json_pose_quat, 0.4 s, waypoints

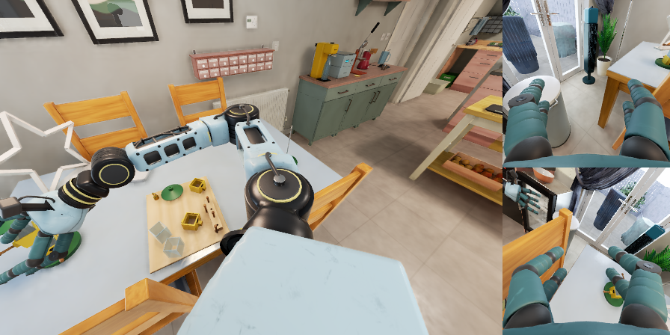R 517 -83 373, 51 77 -39, 84 -34 42, 61, tips 19 -39 131, 19 38 132, -19 39 132, -19 -39 132. L 488 431 171, 96 -9 -26, -9 -100 0, 112, tips 19 66 131, 19 -66 131, -19 -66 131, -19 66 131. Base. Head -75 43. Camera 73 -80 688, 18 -71 -68, -97 -25 0
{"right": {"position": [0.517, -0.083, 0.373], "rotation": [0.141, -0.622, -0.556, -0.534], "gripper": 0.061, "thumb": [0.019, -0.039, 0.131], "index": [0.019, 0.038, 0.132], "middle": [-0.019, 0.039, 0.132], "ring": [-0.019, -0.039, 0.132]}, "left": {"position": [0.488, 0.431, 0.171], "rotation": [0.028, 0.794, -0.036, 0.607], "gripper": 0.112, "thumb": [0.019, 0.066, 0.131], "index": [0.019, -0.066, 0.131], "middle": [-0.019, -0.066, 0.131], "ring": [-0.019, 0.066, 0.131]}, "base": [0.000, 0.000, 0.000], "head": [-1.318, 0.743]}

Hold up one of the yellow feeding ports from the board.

{"right": {"position": [0.575, -0.148, 0.335], "rotation": [-0.061, -0.529, -0.705, -0.469], "gripper": 0.074, "thumb": [0.019, -0.045, 0.130], "index": [0.019, 0.045, 0.131], "middle": [-0.019, 0.045, 0.131], "ring": [-0.019, -0.045, 0.131]}, "left": {"position": [0.487, 0.431, 0.171]}}
